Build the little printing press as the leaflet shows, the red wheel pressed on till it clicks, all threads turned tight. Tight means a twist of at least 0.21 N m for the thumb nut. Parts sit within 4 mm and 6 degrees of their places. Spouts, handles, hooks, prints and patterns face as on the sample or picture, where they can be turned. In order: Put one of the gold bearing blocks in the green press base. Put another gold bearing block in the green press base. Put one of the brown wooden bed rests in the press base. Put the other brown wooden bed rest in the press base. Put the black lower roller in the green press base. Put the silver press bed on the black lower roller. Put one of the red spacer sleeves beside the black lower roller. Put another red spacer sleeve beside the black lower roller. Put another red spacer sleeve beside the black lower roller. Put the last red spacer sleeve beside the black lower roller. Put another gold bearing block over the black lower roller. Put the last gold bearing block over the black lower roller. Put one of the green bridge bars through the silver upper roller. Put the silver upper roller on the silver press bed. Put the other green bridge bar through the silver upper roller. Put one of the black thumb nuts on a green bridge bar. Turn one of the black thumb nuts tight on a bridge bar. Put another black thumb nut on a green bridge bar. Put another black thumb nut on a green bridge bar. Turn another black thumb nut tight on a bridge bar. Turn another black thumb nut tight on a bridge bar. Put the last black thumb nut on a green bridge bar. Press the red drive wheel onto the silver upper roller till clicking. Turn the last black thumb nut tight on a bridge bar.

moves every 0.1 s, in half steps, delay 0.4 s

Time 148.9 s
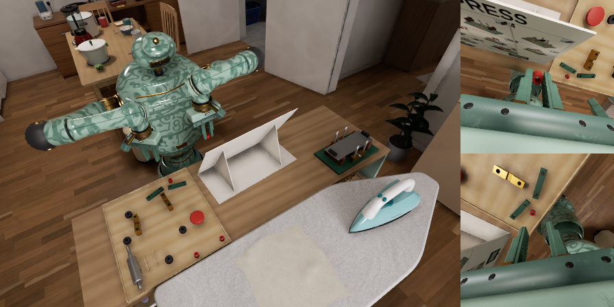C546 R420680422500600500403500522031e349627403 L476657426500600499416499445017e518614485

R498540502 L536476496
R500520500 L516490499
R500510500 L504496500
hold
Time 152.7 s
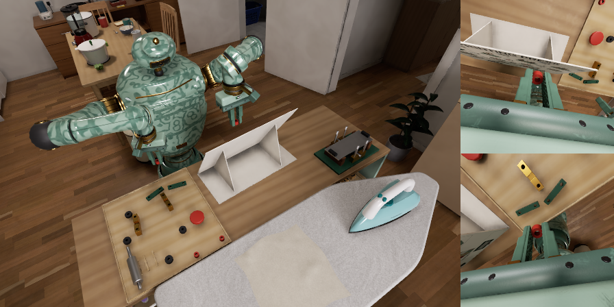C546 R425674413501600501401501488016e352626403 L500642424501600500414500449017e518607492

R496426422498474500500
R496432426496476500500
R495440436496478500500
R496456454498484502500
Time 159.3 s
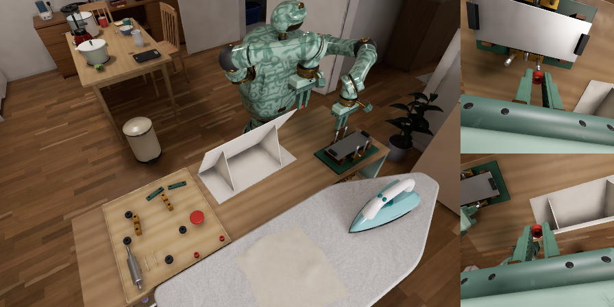C546 R561642445500600500413500450016e498608476 L612692466501600499414500449017e646634531

hold
L498500500
L498504500
L498508500
L500508500
L500508500
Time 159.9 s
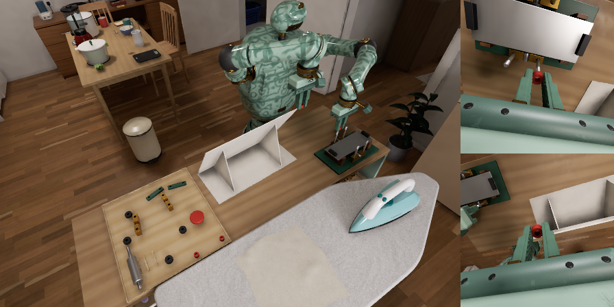C546 R561642445500600500413500450016e498608476 L612693466501600499414500449017e646635531

L500510500
L500510500
L500510502
L500510502
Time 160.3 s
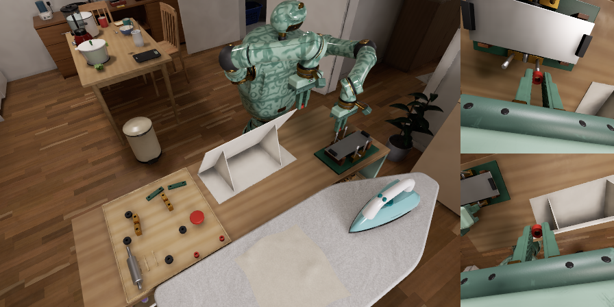C546 R561642445500600500413500450016e498608476 L612695466501600499414500449017e646636531

L500510500
L500508500
L500508502
L500510502
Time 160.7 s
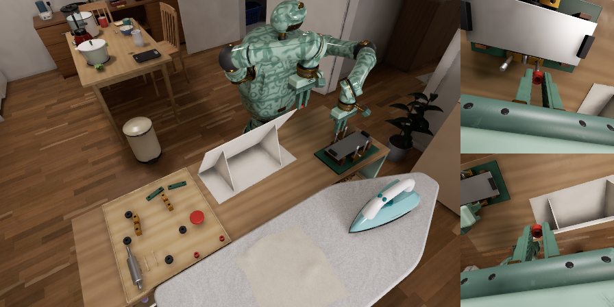C546 R561642445500600500413500450016e498608476 L612697466501600499414500449017e646637531

L500510500
L500508500
L500508502
hold
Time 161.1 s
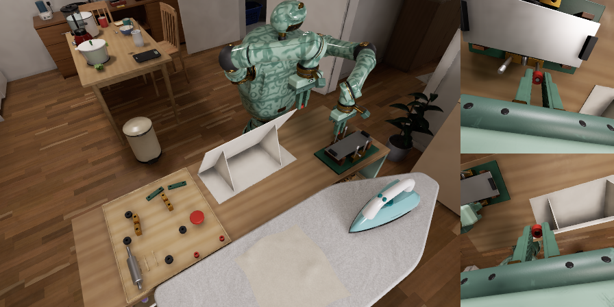C546 R561642445500600500413500450016e498608476 L612699466501600499414500449017e646638530

hold
hold
L500514500
L500530500
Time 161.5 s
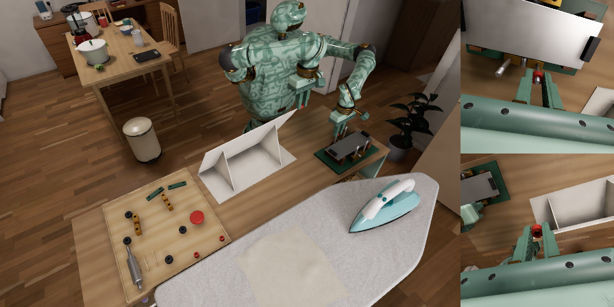C546 R561642445500600500413500450016e498608476 L612701466501600499414500449017e646639530

L500544500
L500546500
L502534500
L502520500
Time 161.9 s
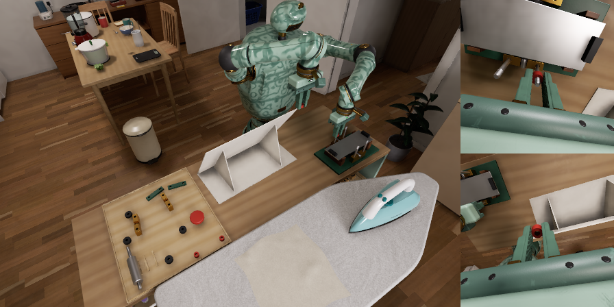C546 R561642445500600500413500450016e498608476 L612703466501600499414500449017e646640530

hold
L500502500
hold
hold
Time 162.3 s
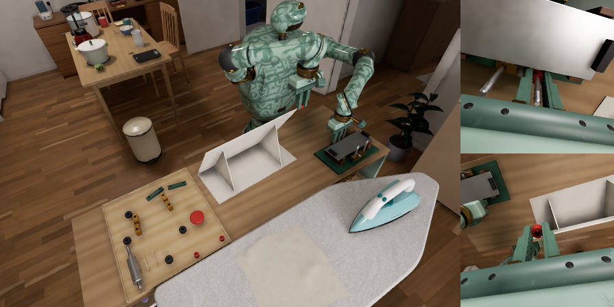C546 R561642445500600500413500450016e498608476 L611711466501600499414500449017e647645529

L502498500500500500510
L502498500500500500509
hold
hold
L500496500
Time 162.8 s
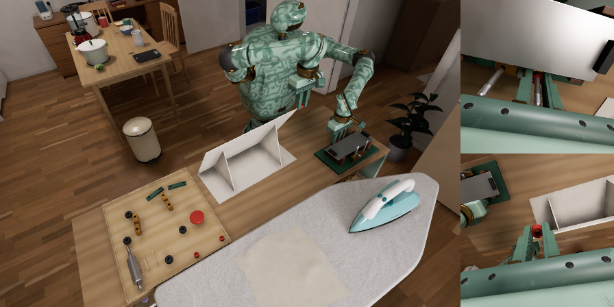C546 R561642445500600500413500450016e498608476 L611712466501600499414500449017e647646529

L498484500
L498468500
L500440502
L500414502
L498400502
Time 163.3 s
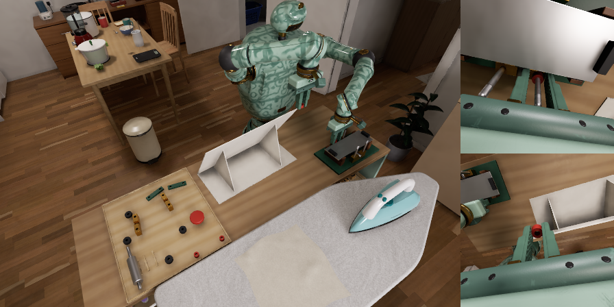C546 R561642445500600500413500450016e498608476 L612712466501600499414500449026e647646529

R502500502 L502400504500502500500
R514506507 L519404517
R531514516 L538416530500502500506
R557526529 L558430543
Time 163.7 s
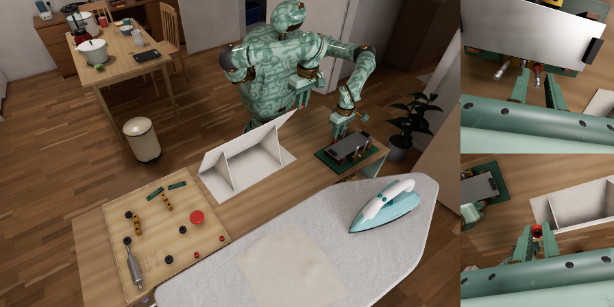C546 R561642445500600500413500450016e498608476 L612700466501600499414500449026e646639530

R578538538 L569442552502500500500
R590544543 L575450556
R592544543 L575454556
R594544545 L575456558502502500500
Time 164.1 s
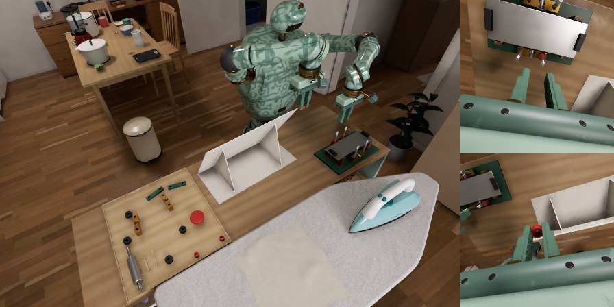C546 R564644446500600500413500450016e500609476 L616680469501600498414500450030e648627535

R594544545 L577456558
R594546543500498498500 L577456558
R594546543 L577458556
R592546543 L577458556
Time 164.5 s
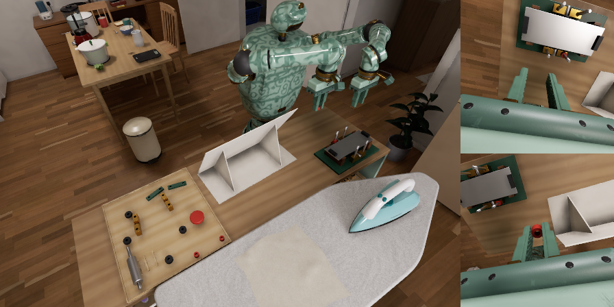C546 R582653455499600500413500450016e513613473 L631669480501600499414500450032e659620547

R590548543 L575458556500500502500
R588556541 L569460552
R580564536 L562466545502502500500
R557578525 L544474532
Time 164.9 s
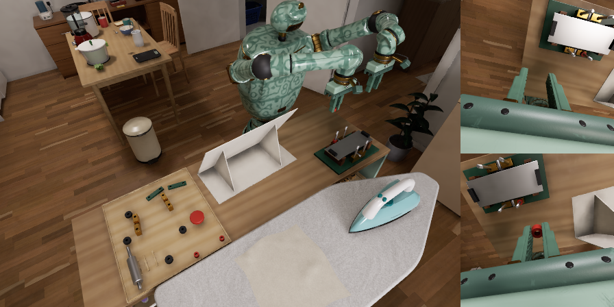C546 R602663464500600501414500449016e530618475 L648660491501600499413500450032e667616561

R531582514 L525484519
R512568505500498498500 L510492509
R502548502 L502496504
R498524500
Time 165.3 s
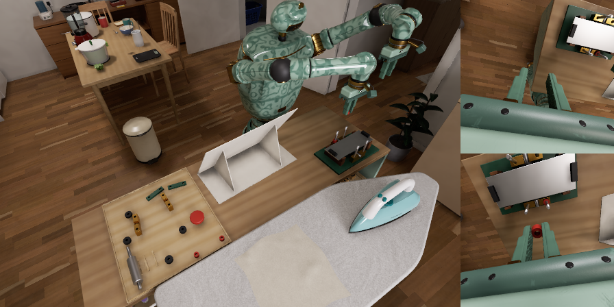C546 R620675473500600501414500449016e548626480 L663652502500600499413499451032e671613573

R498512500
hold
hold
hold
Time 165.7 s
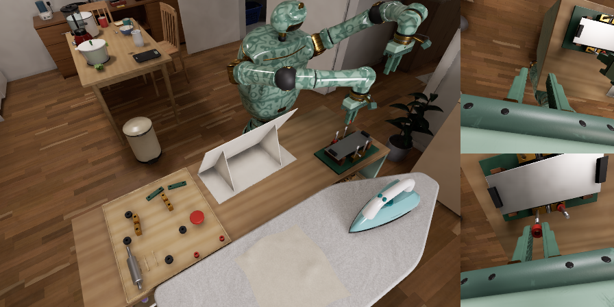C546 R625690474500600501414501449016e552634479 L667650505500600500413500451032e672612575

R500500502
R500504502
R500506502
R500508502
R498510502
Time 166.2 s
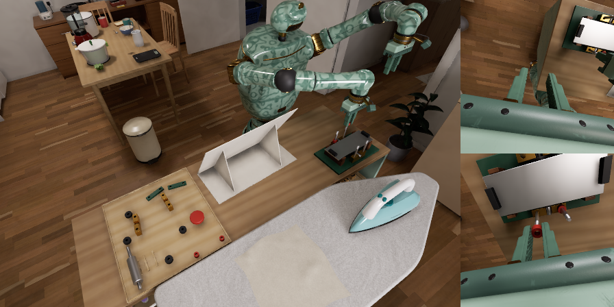C546 R624691474500600501414501449016e551635479 L667650505500600500413500451032e672612576

R498510502
R498510502
R500510502
R500510500
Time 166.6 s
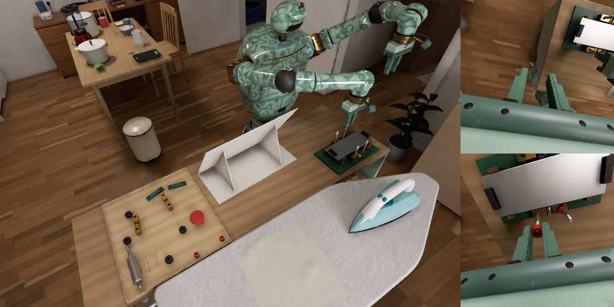C546 R625693475500600501414501449016e552636479 L667650505500600500413500451032e672612575

R500510500
R500510500
R500510500
R500510500
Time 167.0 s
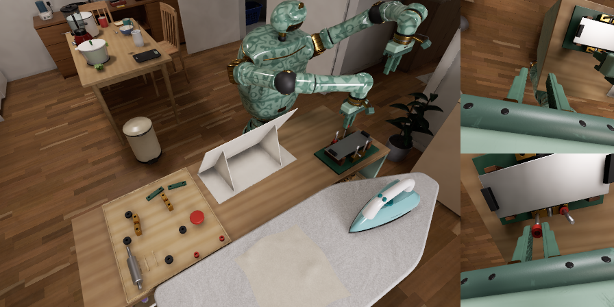C546 R625695475500600501414501449016e552638478 L667650505500600500413500451032e671612575

R500512502
R500510502
R498508500
R498506500
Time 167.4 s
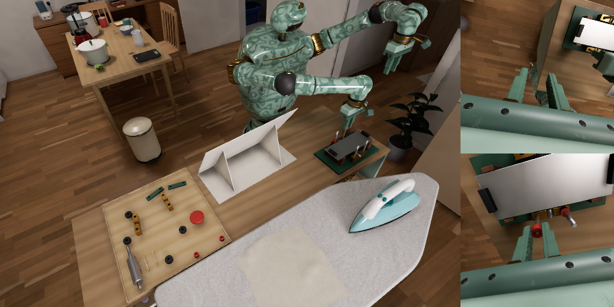C546 R625697475500600501414501449016e552639478 L666650505500600500413500451032e671612575

hold
hold
R498500500
hold
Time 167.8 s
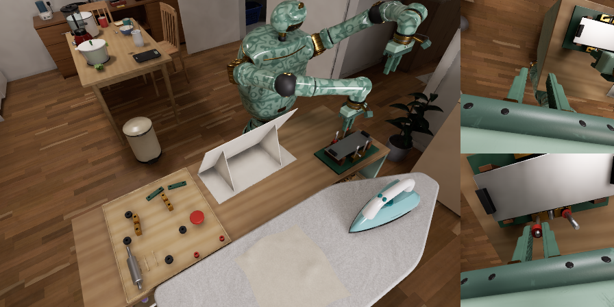C546 R625699475501600501414501449016e552640478 L667650505500600500413500451032e671612575

hold
hold
hold
R500498500
hold
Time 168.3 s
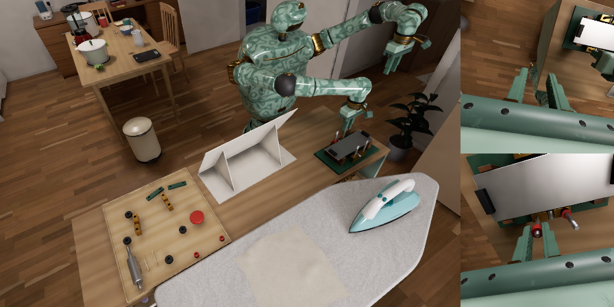C546 R624699475500600501414501449016e551640477 L667650505500600500413500451032e672612575

R500500502500502500500
R498504502
R498506502
hold
R500500502
R500500502
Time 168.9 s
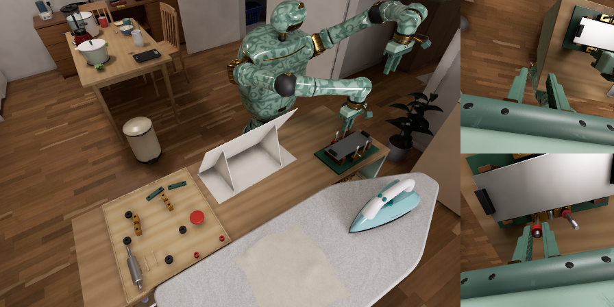C546 R624699475500600501414501450016e552640478 L667650505500600500413500451032e671612575

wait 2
R500514500
R500532502
R498544502
R498546502
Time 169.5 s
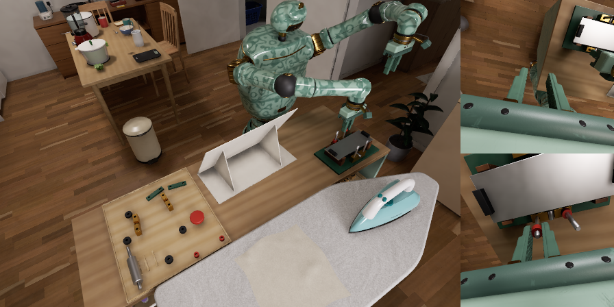C546 R624700475500600501414501450016e551640477 L667650505500600500413500451032e671612575

R500532502
R500520502
hold
hold
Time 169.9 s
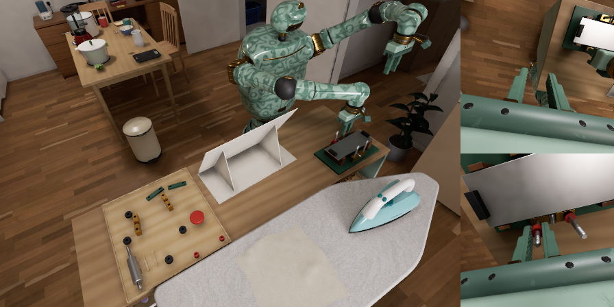C546 R624706475500600501414501450016e552644477 L667650505500600500413500451032e671612575

hold
R500500502500500500510
hold
hold
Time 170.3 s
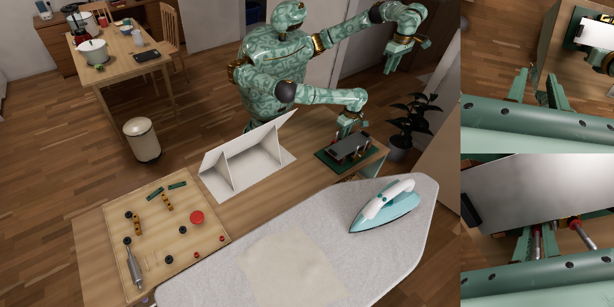C546 R624711475500600501414501450016e552647476 L666650505500600500413500451032e671612575

R498500500
R498492500
R498476500
R500448500
R500418500
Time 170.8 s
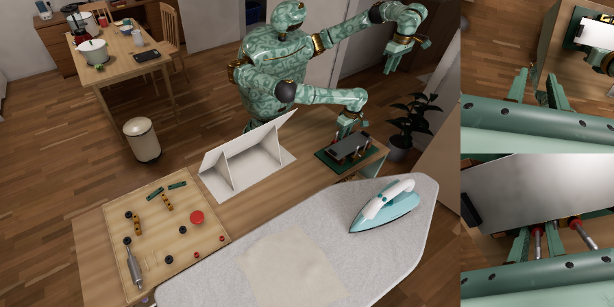C546 R625711475500600501414501450026e552647477 L667650505500600500413500451032e672612575

R500398502
R500392502
R488394495
R465404484
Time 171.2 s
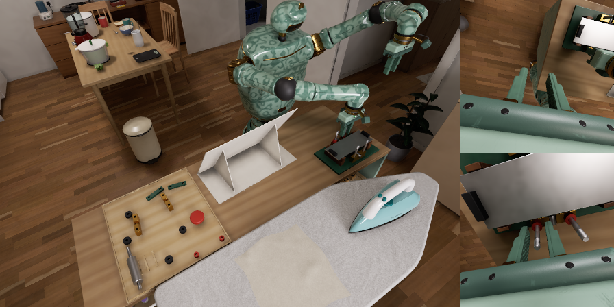C546 R624704475500600501414501450026e552644477 L667650505500600500413500451032e672612575

R441418473500502500505
R424430466
R414440463
R410446461
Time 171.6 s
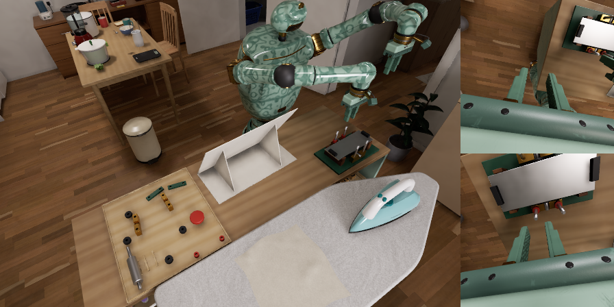C546 R621679474501600501414501449026e548628479 L667650505500600500413500451032e671612575

R410450459
R410452459
R408452459
R406452459
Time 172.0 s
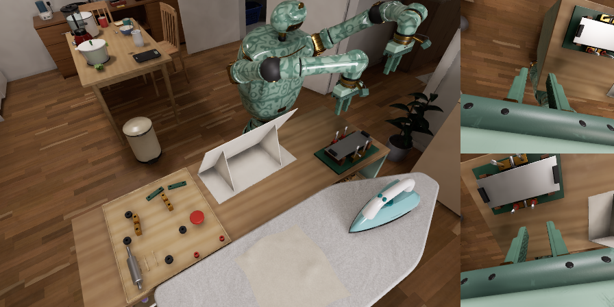C546 R607667467501600501413501450031e536621475 L667650505500600500413500451032e671612575

R408452459500502502500
R406452459
R412454461
R418456462
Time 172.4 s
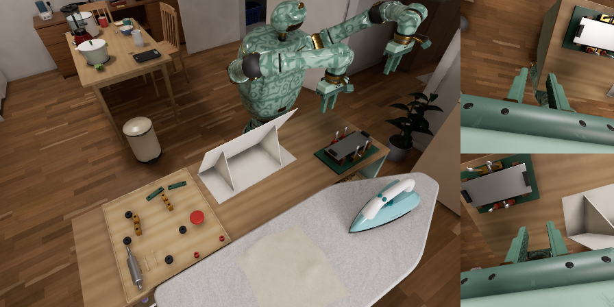C546 R588657458501600501413501450031e519615473 L667650505500600500413500451032e672612575

R434466468
R453476479
R475488489
R490494495
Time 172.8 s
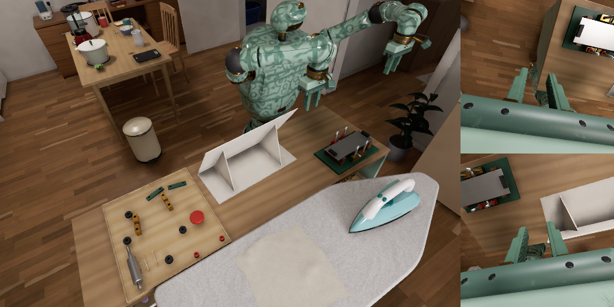C546 R569647450501600501413501451031e504610474 L666650505500600500413500451032e672612575

hold
hold
hold
B500498500
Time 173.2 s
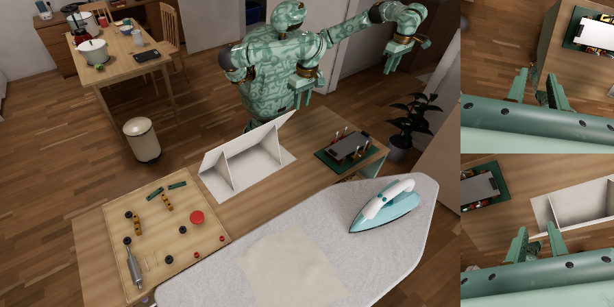C546 R561642445501600500413501451031e498608476 L666650505500600500413500451032e672612575

B500494500
B501490500
B501485500
B501481500
B501477500
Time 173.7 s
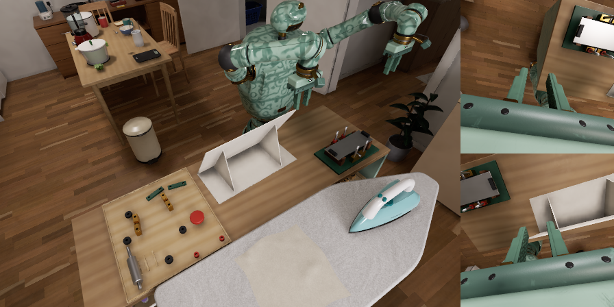C546 R560642445500600500413500451031e497608476 L666650505500600500413500451032e671612575

B501473500
B501468501
B502465501
B502462500
